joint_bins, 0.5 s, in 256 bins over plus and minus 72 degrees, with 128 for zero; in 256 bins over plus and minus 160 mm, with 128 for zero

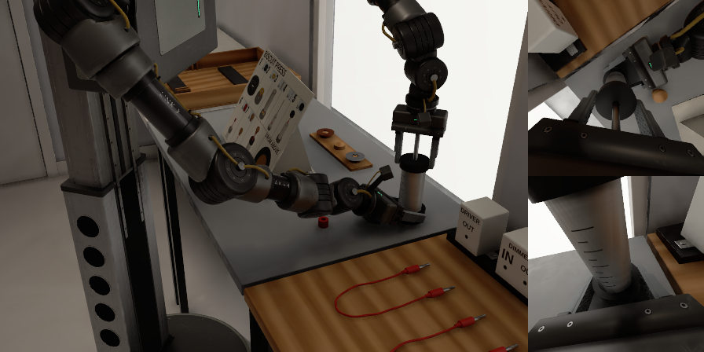R joints 36 -3 -74 49 7 -8 -139, 618 129 20, 67 62 -41, 69 -73 1, 73. L joints 93 4 -127 64 -57 19 -121, 619 130 150, -1 -1 -100, -100 8 0, 64. Torso joints 877. Base. Camera 689 -1084 748, -30 83 -47, 95 32 -2

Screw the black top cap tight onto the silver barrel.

128 128 128 128 128 127 128 222 128 127 128 127 128 128 128 195 128 128 128 128
